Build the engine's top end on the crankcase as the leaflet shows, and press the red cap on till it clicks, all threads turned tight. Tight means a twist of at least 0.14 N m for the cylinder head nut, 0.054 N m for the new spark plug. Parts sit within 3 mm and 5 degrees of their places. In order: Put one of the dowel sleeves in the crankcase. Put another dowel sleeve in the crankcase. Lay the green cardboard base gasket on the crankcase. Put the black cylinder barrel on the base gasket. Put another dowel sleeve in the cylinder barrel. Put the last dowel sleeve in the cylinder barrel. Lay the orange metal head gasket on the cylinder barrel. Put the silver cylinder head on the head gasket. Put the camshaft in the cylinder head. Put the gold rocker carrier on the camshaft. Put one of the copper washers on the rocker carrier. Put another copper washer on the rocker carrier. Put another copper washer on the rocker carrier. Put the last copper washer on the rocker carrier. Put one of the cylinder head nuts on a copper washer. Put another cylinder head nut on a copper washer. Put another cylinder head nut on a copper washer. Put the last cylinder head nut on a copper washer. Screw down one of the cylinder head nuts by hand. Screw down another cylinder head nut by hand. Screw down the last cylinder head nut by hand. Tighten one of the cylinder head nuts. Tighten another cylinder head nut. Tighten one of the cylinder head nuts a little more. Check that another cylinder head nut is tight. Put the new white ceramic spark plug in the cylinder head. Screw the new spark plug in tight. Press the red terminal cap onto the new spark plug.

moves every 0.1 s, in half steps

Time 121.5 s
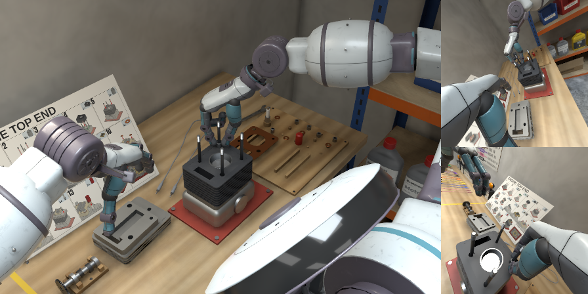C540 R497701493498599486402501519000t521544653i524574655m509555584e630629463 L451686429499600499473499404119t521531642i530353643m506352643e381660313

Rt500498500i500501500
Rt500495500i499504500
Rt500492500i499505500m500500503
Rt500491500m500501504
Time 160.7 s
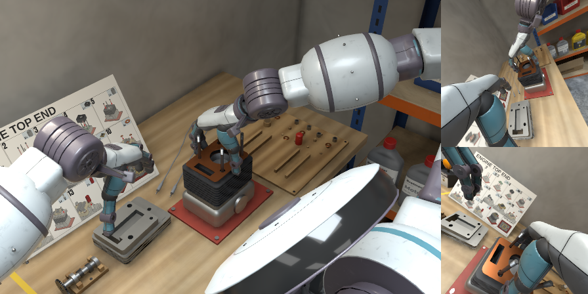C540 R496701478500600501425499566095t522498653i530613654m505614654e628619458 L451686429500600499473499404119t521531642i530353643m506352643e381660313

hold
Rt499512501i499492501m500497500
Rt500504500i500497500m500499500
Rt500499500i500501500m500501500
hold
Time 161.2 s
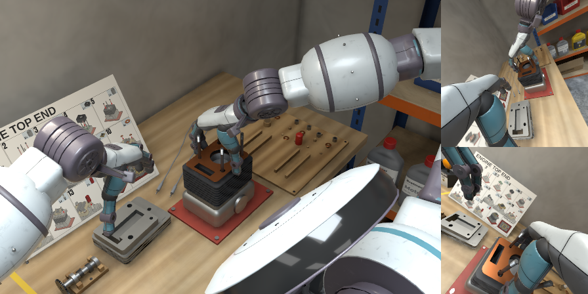C540 R496701478500600501425499566098t522496653i530614654m506615654e628619458 L451686429500600499473499404119t521531642i530353643m506352643e381660313

Ri500501500m500501500
Rt500500501i500501500m500501500
Rt500498500i500503500m500503500
Rt500494500i500508500m500508500
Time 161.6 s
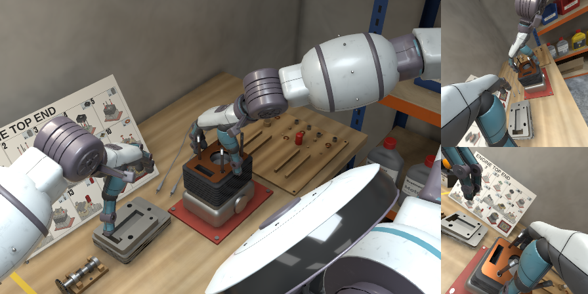C540 R496701478500600501425499566102t522494653i530616654m506617654e628619458 L451686429499600499473499404119t521531642i530353643m506352643e381660313

Rt500493499i500510500m500509500
Rt500496499
Rt499500500
Rt499502500
hold
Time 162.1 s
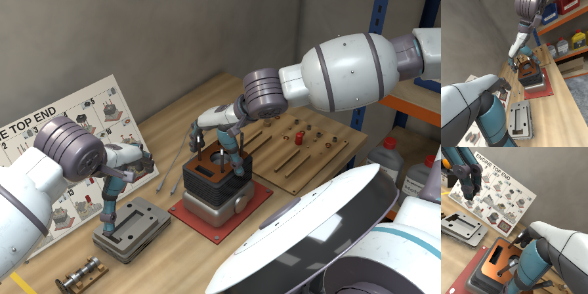C540 R496701478500600501425499566115t521489653i530625654m505625654e628619458 L451686429499600499473499404119t521531642i530353643m506352643e381660313

hold
R500482498
R500466500
R495462505503506504500
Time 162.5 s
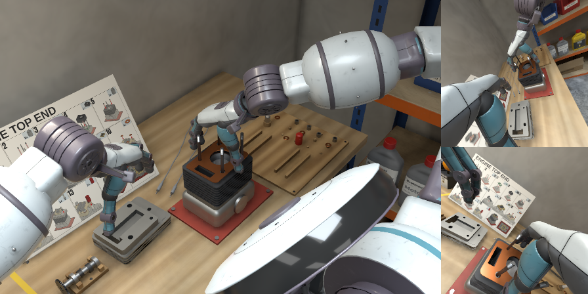C540 R496698478500600501425499566114t521491653i530625654m505625654e629618457 L451686429500600499473499404119t521531642i530353643m506352643e381660313

R491474510505514505500
R487488516507522505500
R485498521507524505500
R487508516507520505500i500499500
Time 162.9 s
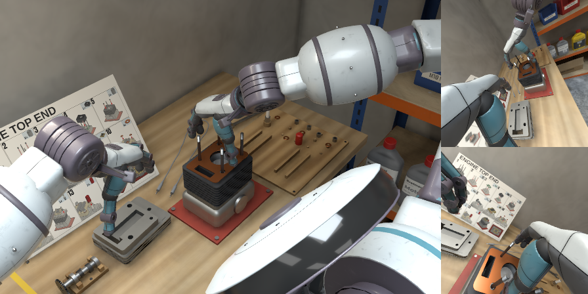C540 R493694481496600505434494575114t521491653i530625654m505625654e625613456 L451686429499600499473499404119t521531642i530353643m506352643e381660313

R491512510505514503500
R497508505
Rt502501501
hold
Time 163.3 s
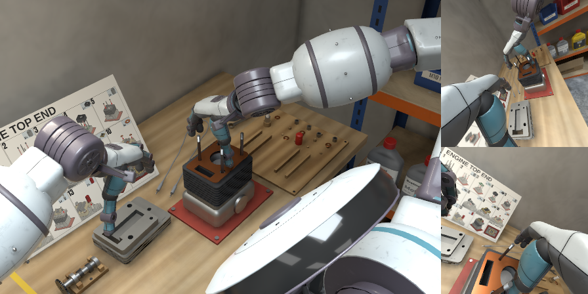C540 R492695483495600507439492579113t520491653i530624654m505625654e623612457 L451686429499600499473499404119t521531642i530353643m506352643e381660313

hold
Rt502501500
R500504500t502500500
R500508500
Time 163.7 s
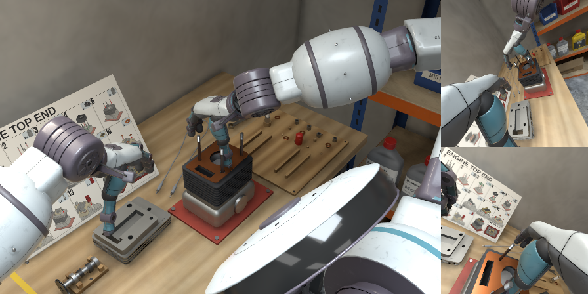C540 R492696483495600507439491579111t521493654i530624654m505625654e623612457 L451686429499600499473499404119t521531642i530353643m506352643e381660313

R500510500
R500508498
R500496500t502499500
R500494500
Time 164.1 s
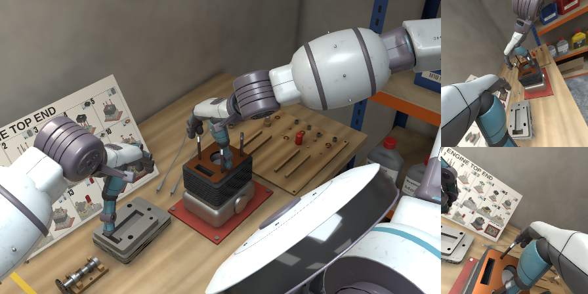C540 R492697483495600507439492579112t521492653i530624654m505625654e622612457 L451686429499600499473499404119t521531642i530353643m506352643e381660313

hold
Rt501499500
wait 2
Rt501500500
R498502500500502500500
hold
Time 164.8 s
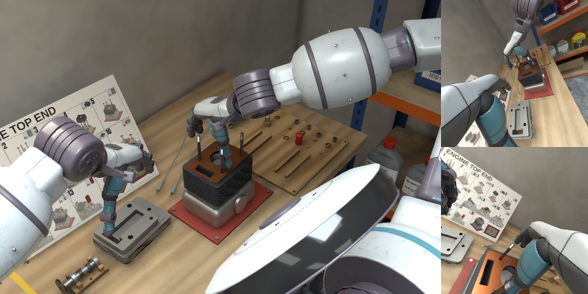C540 R492696483495600507439491579113t522491653i530624654m505625654e622612457 L451686429499600499473499404119t521531642i530353643m506352643e381660313

R495502497t500500499
R497502494502502500500
R499502494
R503500493
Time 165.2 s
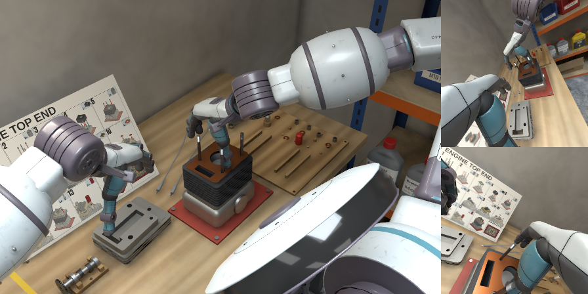C540 R492697483495600507440492579110t520494653i530624654m505625654e622612457 L451686430499600499473499404119t521531642i530353643m506352643e381660313

R505500493t503495500
R505500495
R504500499
R501502504t503498500
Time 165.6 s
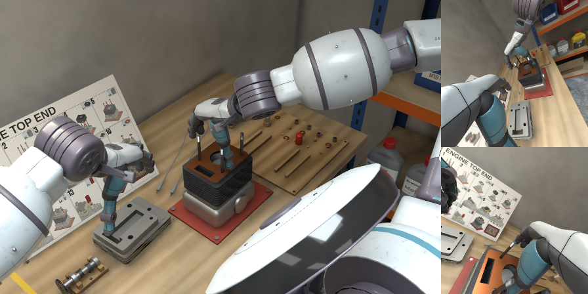C540 R493697482495600507440492579114t520490653i530624654m505625654e623612457 L451686429499600499473499404119t521531642i530353643m506352643e381660313

R497502505t503499500
R494502503
R494500501t501501500
R496500499
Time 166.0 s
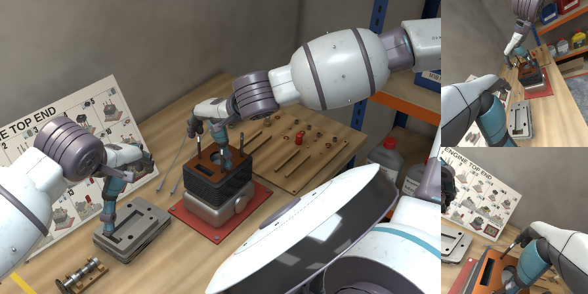C540 R492697483495600507440491579115t522490653i530624654m505625654e622612458 L451686429499600499473499404119t521531642i530353643m506352643e381660313

R497500494t501501500
hold
R503500493
R503502495
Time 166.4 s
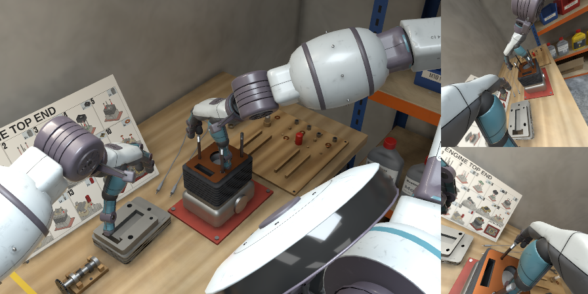C540 R492697483495600507440492579112t521493653i530624654m505625654e622612458 L451686430500600499473499404119t521531642i530353643m506352643e381660313

hold
R501504496t502497499
R501506496
R501508496t502496499
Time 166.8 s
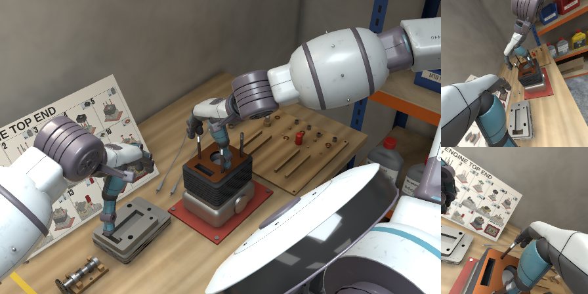C540 R492698483496600506440492579111t521493653i530624654m505625654e621612458 L451686429500600499473499404119t521531642i530353643m506352643e381660313

R501508496
R501510496
R501510496t502497499
R501510496t502497500
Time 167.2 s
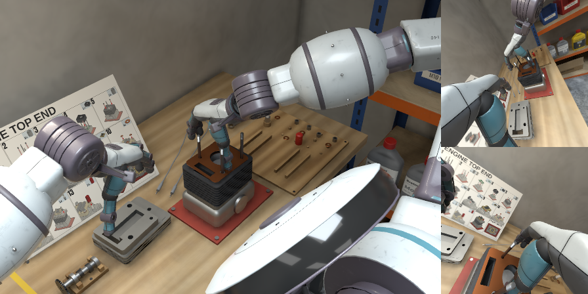C540 R492698483496600505440493579113t521491653i530624654m505625654e621612458 L451686429499600499473499404119t521531642i530353643m506352643e381660313

hold
hold
Rt503499500
R501508496
